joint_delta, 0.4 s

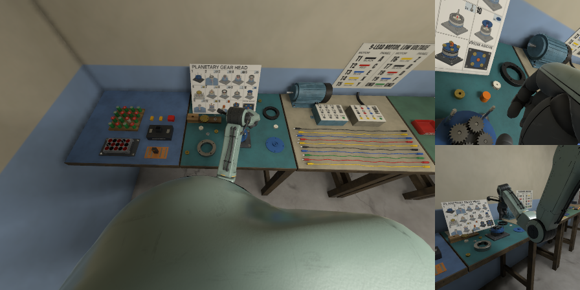R joints 31 14 111 -18 -88 26, 538 -334 1017, 5 -3 -100, 47 -88 5, 14, tips 23 33 129, 23 80 131, 8 52 89, -13 48 79. Torso joints 748. Base. Camera 94 -23 1712, 48 -17 -86, -33 -94 0

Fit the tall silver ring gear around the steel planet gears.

R500500500500500500565t500463520i504539519m499545555r500500499
